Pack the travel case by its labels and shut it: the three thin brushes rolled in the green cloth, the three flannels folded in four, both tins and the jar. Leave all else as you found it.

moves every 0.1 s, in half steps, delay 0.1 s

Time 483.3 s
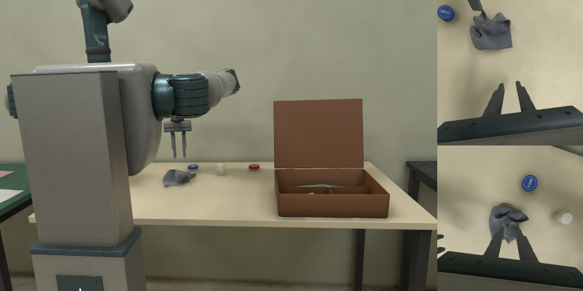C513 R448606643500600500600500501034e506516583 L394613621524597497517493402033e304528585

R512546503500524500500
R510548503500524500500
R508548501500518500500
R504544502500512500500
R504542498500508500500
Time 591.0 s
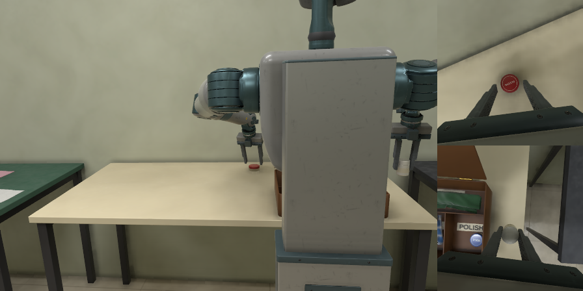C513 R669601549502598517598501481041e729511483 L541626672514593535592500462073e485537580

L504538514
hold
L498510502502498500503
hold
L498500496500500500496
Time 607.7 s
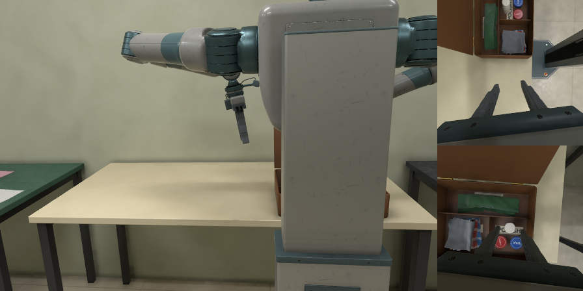C513 R626599555502598517598501481057e701500535 L522570560517598498504497400061e430480552

R502456498e498458500 L500456498e502458502
R500456498e498456500 L500454498e502458502
R500458498e496456502 L500456498e502456504
R500466498e496462502 L500464498e502460504
R500478498
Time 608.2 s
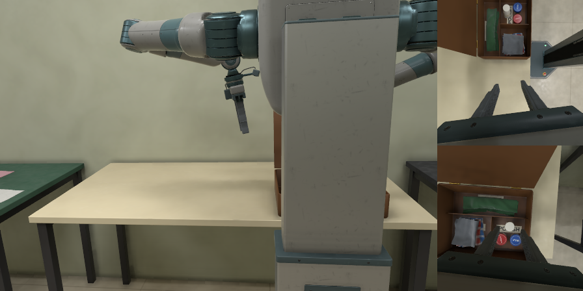C513 R626590555502598517598501481057e701491535 L522560560517598498504497400061e430471552

hold
L502496498
hold
hold
hold
R496476500498508502503
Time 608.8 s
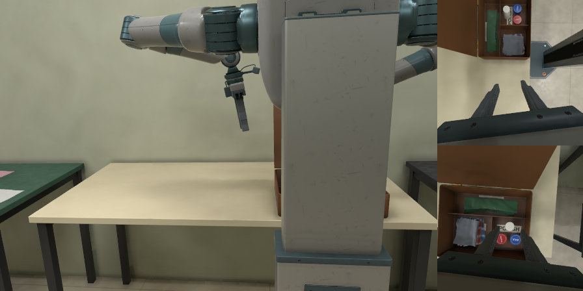C513 R626588555502598517598501481057e701488535 L522559560517598498504497400061e430468553

R489454507496518502495
R483428514494528505495
R478414517492532505500
R476404521491536507495
R474400521491538507500e486436516 Le502502502
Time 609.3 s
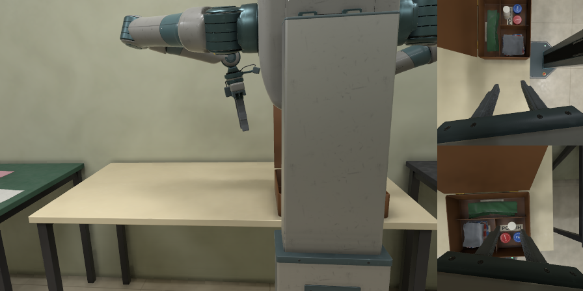C513 R623579557502599514595503468055e700482536 L522559560517598498504497400061e430468553

R474400523490540505500
R474400523490542505495
R475406527490542505500
R477410533490542505500
R478420539490540503500
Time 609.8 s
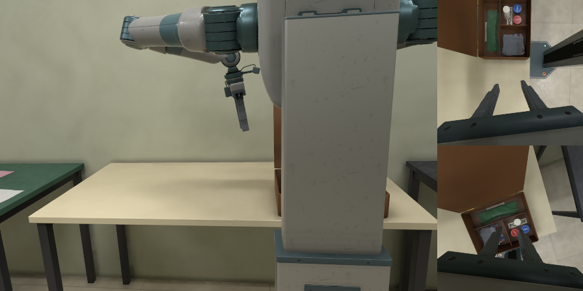C513 R617556563501600506579503439045e696467540 L522559560517598498504497400061e430468553

R479428543490540503495e470456519
R479436549490540503500
R480440555490540501500
R480444557490540501500
R480446559490540501496
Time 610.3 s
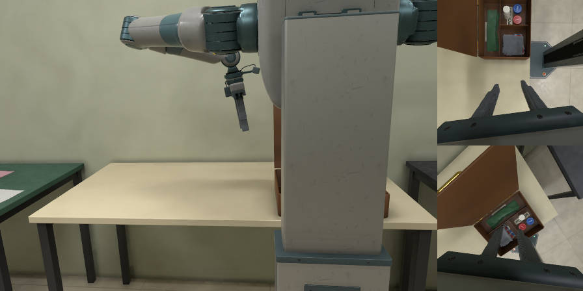C513 R613543573500600499560499420040e691460543 L522559560517598498504497400061e430468553

R482448558490540499500
R482448558488542499500
R483450562490542497500
R483454566490540497495
R488462578490540497500
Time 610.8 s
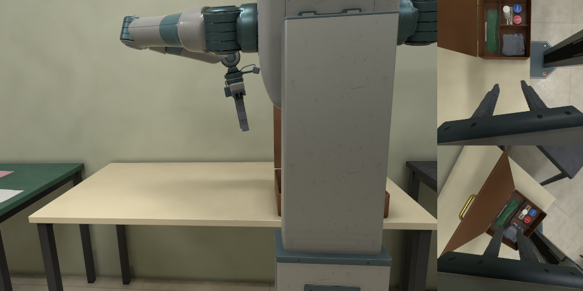C513 R609532586499600491533491406036e683456549 L522559560517598498504497400061e430468553

R490470588488538497500e432492538
R494482595488536497500
R499492597489532495497
R502500592491528495500
R503504584494522497500
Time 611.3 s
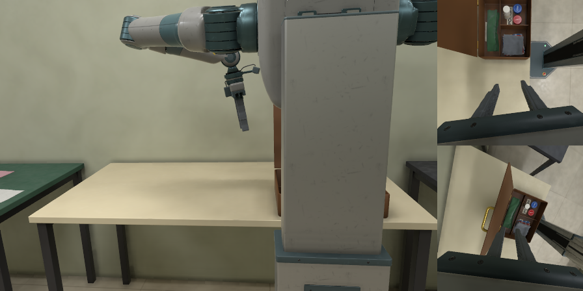C513 R607526605497598481505481402028e669454556 L522559560517598498504497400061e430468553

R504506572496518496500
R505506562496516496500
R506504552498512496500
R504504540498510496503
R504504522
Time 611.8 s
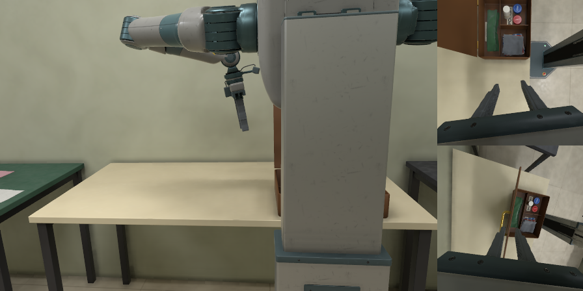C513 R607527621496597476491476403028e653459563 L522559560517598498504497400061e430468553

R503502510500502498497
hold
hold
hold
R502498496
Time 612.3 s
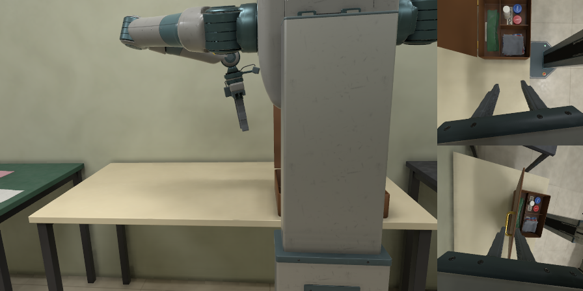C513 R608528624497597475488475404026e649460565 L522559560517598498504497400061e430468553

hold
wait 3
R505498493
hold
R506498495
hold
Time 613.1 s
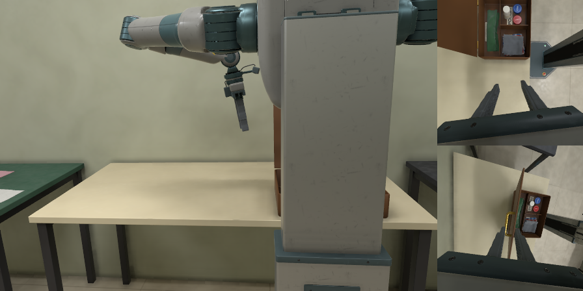C513 R608528624497597475488475404026e649460564 L522559560517598498504497400061e430468553

hold
hold
R502508502496500502503
R505518506492500503495
R505530511488500501495
R506538513486502502500
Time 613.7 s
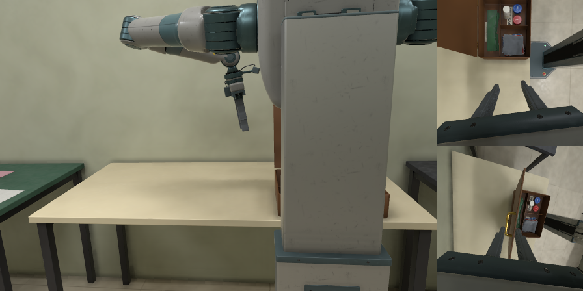C513 R608529625496596474488473404022e647461565 L522559560517598498504497400061e430468553

R505542508486502502496
R504542500490500501500
R503540492494500501500
R502538486
R502532484
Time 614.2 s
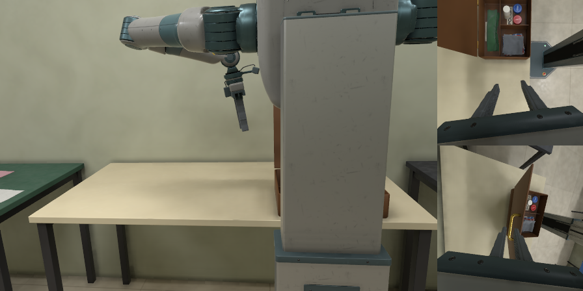C513 R608539627495593465488464407020e636471568 L522559560517598498504497400061e430468553

R502528484
R502522486
R501516488
hold
R501504494
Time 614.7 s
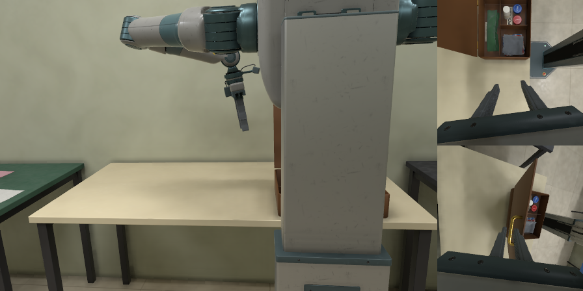C513 R609544625495593465488464407020e640473568 L522559560517598498504497400061e430468553

R501500494 L502498496
hold
hold
hold
R501502492
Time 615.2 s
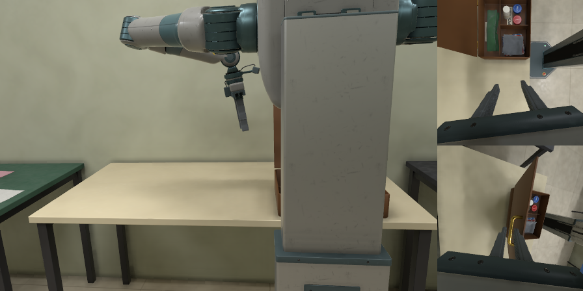C513 R608545625495593465488464407020e640473568 L522559560517598498504497400061e430468553

R501508488500498500500
R502516484
R502520484
R502520486
R501520488
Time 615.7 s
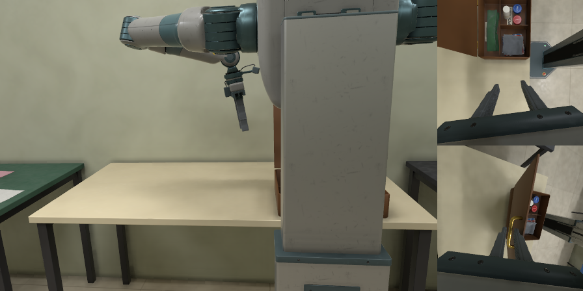C513 R608548623495593465489464407020e642474567 L522559560517598498504497400061e430468553

R501518488
R501516488
R501512490
R501508492
R501504494
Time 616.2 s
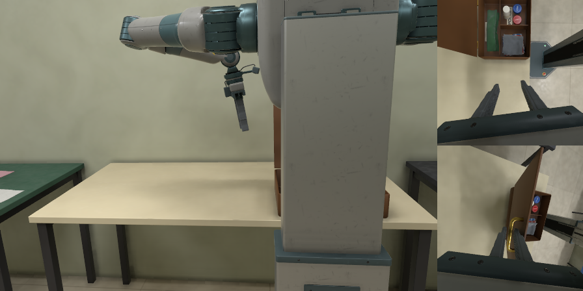C513 R608551622495593465489464407020e644476567 L522559560517598498504497400061e430468553

hold
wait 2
R502498496500500500497
hold
R502498496500500500497
R502498496500500500497
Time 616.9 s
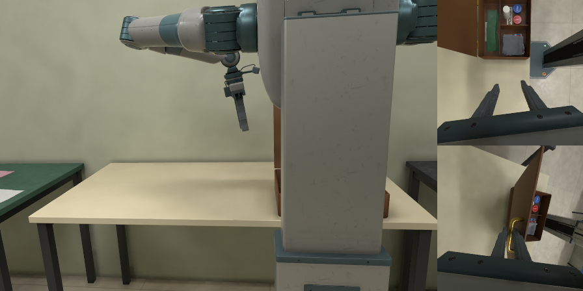C513 R608552621495593464489464407017e644477567 L522559560517598498504497400061e430468553

R504498496500500500497
R504498496500500500497
R504498496500500500497
R504498498502500500497
hold
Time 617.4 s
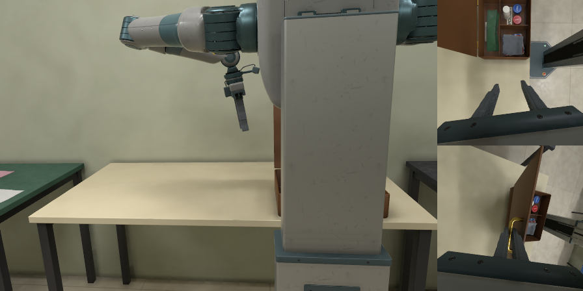C513 R608552621496593464489464407010e644477567 L522559559517598498504497400061e430468553

hold
hold
hold
R501496490
R500492480
R498488466502498502500
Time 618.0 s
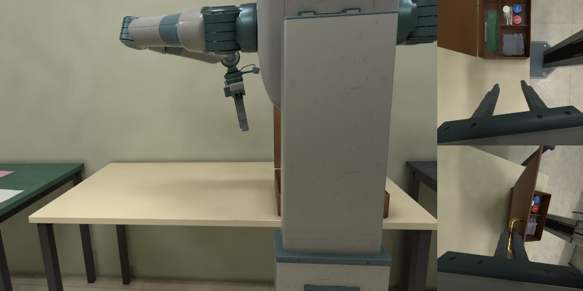C513 R608552621496593465488464407010e645476567 L522559560517598498504497400061e430468553

R497484456504498502500e545478489
R496484444504498500500e551474484
R495482438504498500500
R495484432504498500500
R494486430504498500500
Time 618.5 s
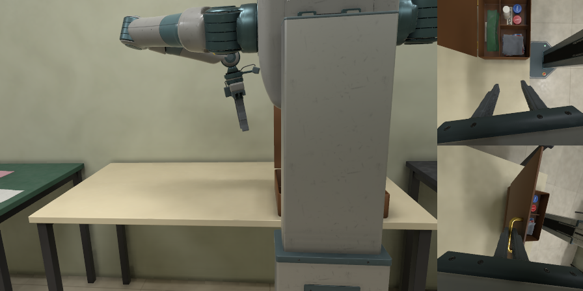C513 R607549613496595468488468406010e656471564 L522559560517598498504497400061e430468553

R494488428504498500500
R494492428504498500500
R492494428504498500500
R492496430504498500500
R492500430504498500500
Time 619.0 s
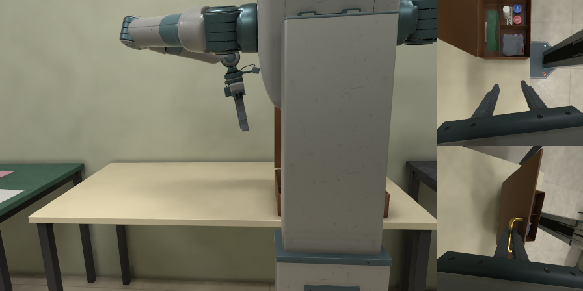C513 R605547598496596472488472405010e668467559 L522559560517598498504497400061e430468553

R492502428
R492506428504498500500e527492485
R492508430504498500500e521492488
R492510430504498500500
R493514432504498500500
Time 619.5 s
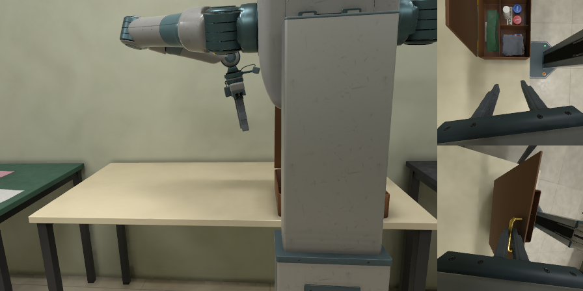C513 R603548584496597476488476404010e676464555 L522559560517598498504497400061e430468553

R493516434504498500500
R493518436504498500500
R493518440
R494518446502498500500
R495518454502498500500
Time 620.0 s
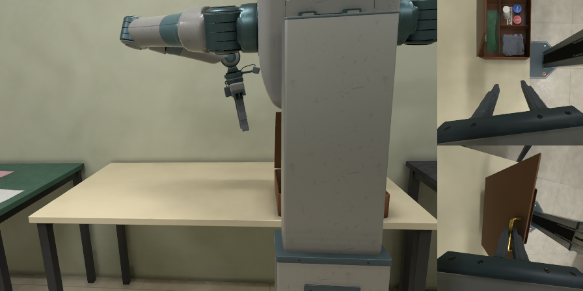C513 R602553570497598480488480403010e680465552 L522559560517598498504497400061e430468553

R496516460502498500500
R496514466502498500500
R497510474
R498506482
hold
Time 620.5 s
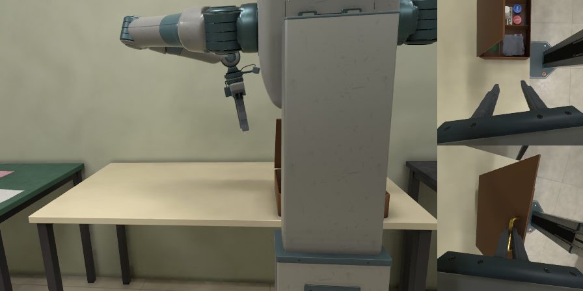C513 R601556563497598482488482402010e681466551 L522559560517598498504497400061e430468553

hold
hold
R497502488502498498500e492496505
R496508480e494500505
R493516469504498498500e494500505
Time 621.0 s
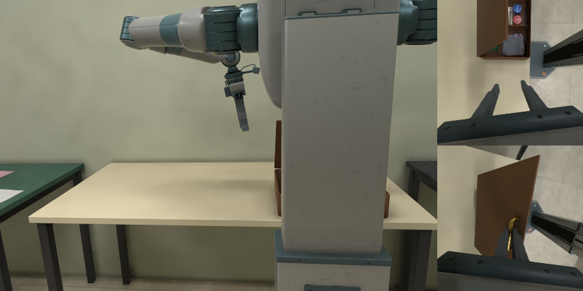C513 R601557561498598482488482402010e681466552 L522559560517598498504497400061e430468553

R492522461
R491528455504500500500
R491532453504500500500
R491536451504498500500
R491540451504498500500
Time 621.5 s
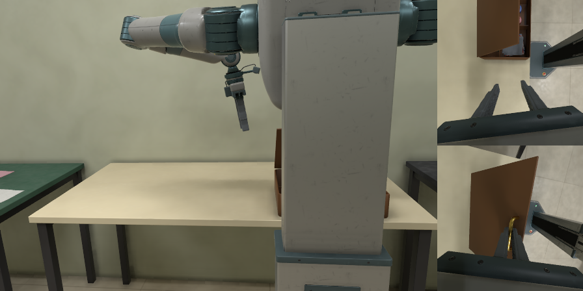C513 R600562553498599485487485402010e680468552 L522559560517598498504497400061e430468553

R491542451504498500500
R489544453504500500500
R489546455504500500500
R489546459506500499500
R490548461e485540508 Le502502502
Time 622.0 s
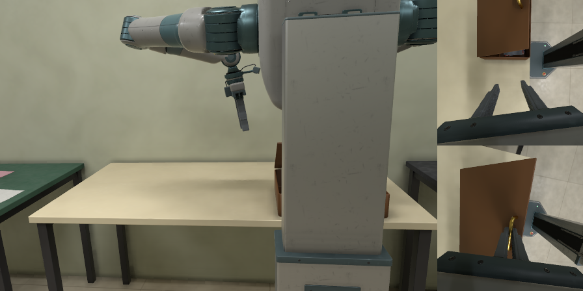C513 R599572543499599489487489401010e678475554 L522559560517598498504497400061e430468553

R490550463504498502500e483540508
R492552465504498502500e487544506
R492554467506500501500
R493554469
R493556473504500500500
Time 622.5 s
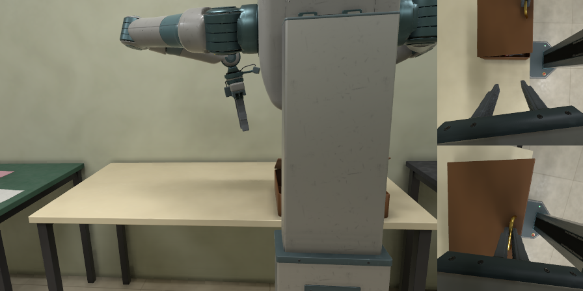C513 R598583536500600493488493401010e675484555 L522559560517598498504497400061e430469553

R493554475504500500500
R494552479504500500500
R494548483504500500500
R494544485504500500500
R495538489504500502500e491532495
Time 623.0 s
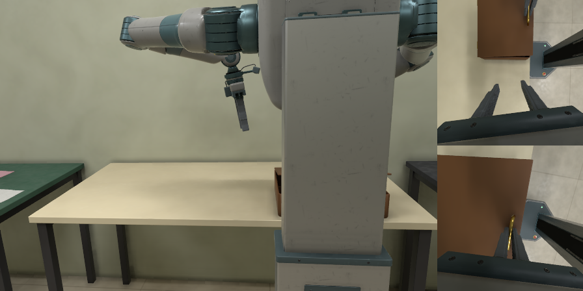C513 R597596531501600496488496401010e672498555 L522559560517598498504497400061e430469553

R495532490
R495524492502500502500
R495520494502500500500
hold
R496504498
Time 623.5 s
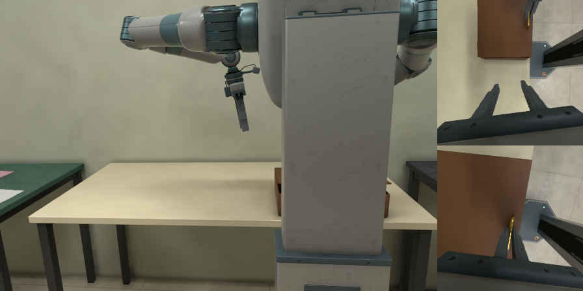C513 R597601529501600498488498401010e671502554 L522559560517598498504497400061e430468553

hold
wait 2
R496500500
R496502500500500502500
R498504500
R498506500502502504500
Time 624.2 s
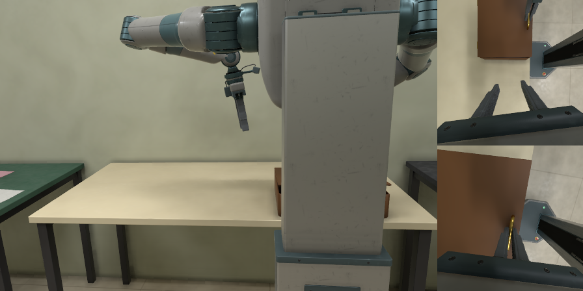C513 R597602529501600498488498401010e671503554 L522559560517598498504497400061e430468553

R498506500
R498508500
R498508500
R498510500
R498510500
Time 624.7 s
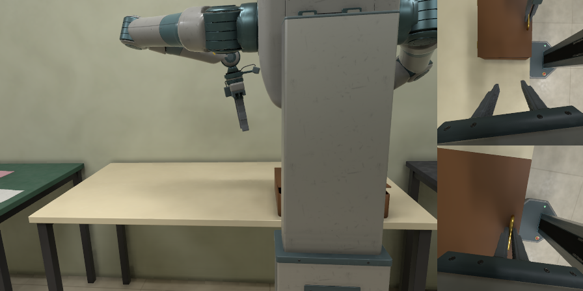C513 R597604529500600498488498401010e672505553 L522559560517598498504497400061e430468553

R498510500
R498510500502500500500
R498508500
R498508500
R498508500
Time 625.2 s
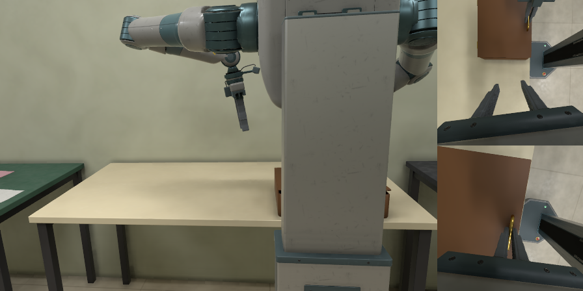C513 R597606529500600499488499401010e671507553 L522559560517598498504497400061e430468553

R498510500502502502500
R498510500
R498510500
R498508500
R498508500
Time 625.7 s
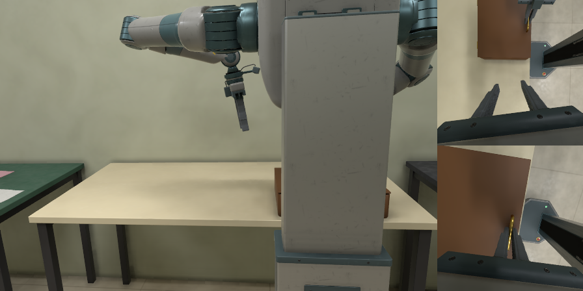C513 R597609528500600499488499401010e671510552 L522559560517598498504497400061e430468553

R498508500
R500498498500500500500
R500498500
hold
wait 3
R498500502502502500520
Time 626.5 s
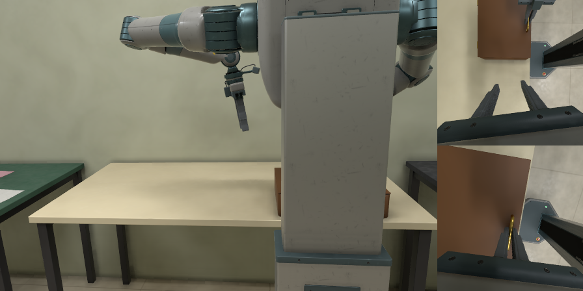C513 R597609528500600499488499401010e671510552 L522559560517598498504497400061e430468553

hold
hold
hold
R502498498
hold
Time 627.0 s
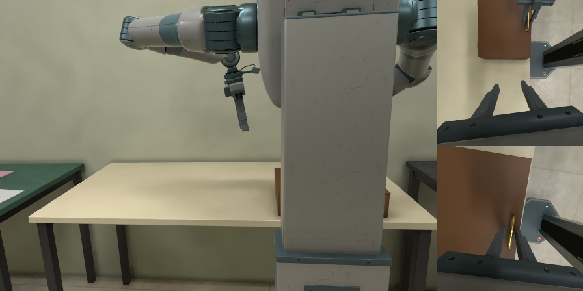C513 R596609529500600500487500401030e671510552 L522559560517598498504497400061e430468553

hold
R504478496500500502503
R506456495500498502508
R514430496502496500500
R526418499502492500507e527428507
R547408503500488500500e546404497
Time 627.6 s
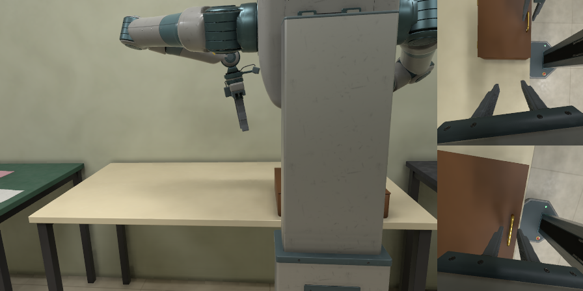C513 R597601528499600500489500401045e673506552 L522559560517598498504497400061e430468553

R565404505500484500505
R579404507500482500500
R581414509498482500503
R563440507498486500500
hold
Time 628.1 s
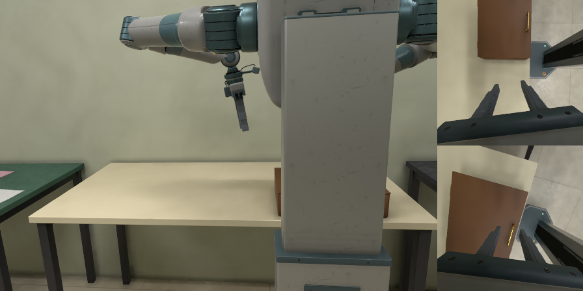C513 R612582531499600500500501400053e687485548 L522559560517598498504497400061e430468553

hold
hold
hold
hold
hold
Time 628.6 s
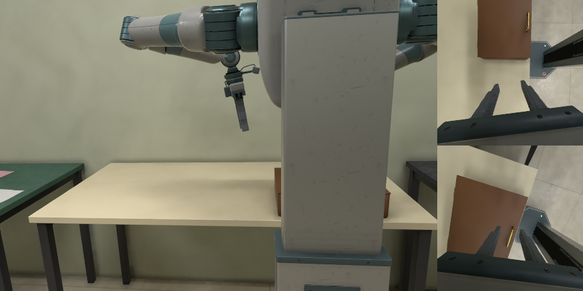C513 R614580531499600500503500400053e692480544 L522559560517598498504497400061e430468553

hold
hold
R500500498
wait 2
R517488510500498500509
R537476522500494500508
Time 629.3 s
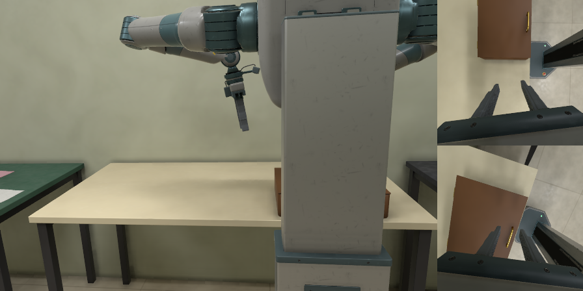C513 R614580531499600500503500400053e692481544 L522559560517598498504497400061e430468553

R558462538502492500500e553438450
R569454545502490500500e567446432
R580450550502488498500e576456419
R586448549500486498500
R594450546500488498504
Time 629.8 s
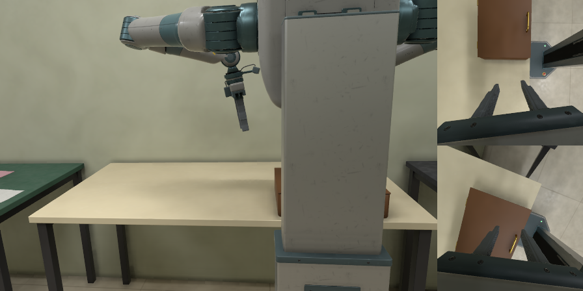C513 R627572540499600500510500400061e703471533 L522559560517598498504497400061e430468553

R595454544500488500500
R596460536500490500500
R592464530500492498500
R585468525500492498500e535484432
R577472522e533494436
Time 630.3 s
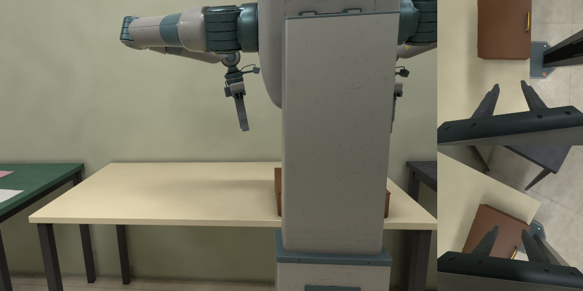C513 R647563548499600500517500402065e717465513 L522559560517598498504497400061e430468553

R566476519502494500500e526502445
R556478516502494498504
R546482513
R537486510500498498497
R525490505
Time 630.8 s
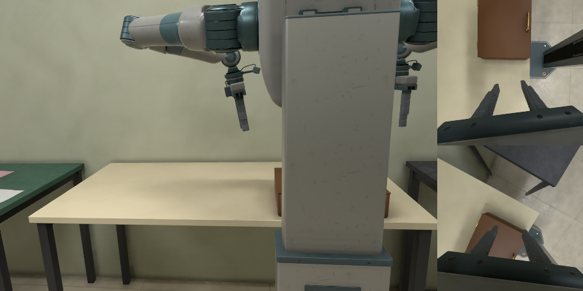C513 R660558553500600500522501402069e722464502 L522559560517598498504497400061e430468553

hold
hold
hold
hold
hold
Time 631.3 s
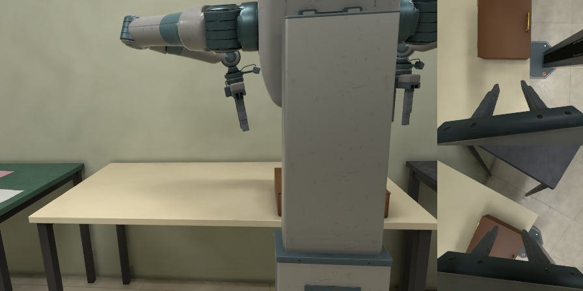C513 R662558553500600500522500402066e723464499 L522559560517598498504497400061e430468553

hold
hold
hold
R498498498
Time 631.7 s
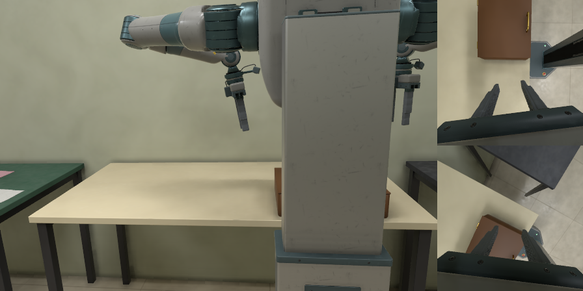C513 R662558553500600500522500402066e723464500 L522559560517598498504497400061e430468553

hold
hold
R498498498
done
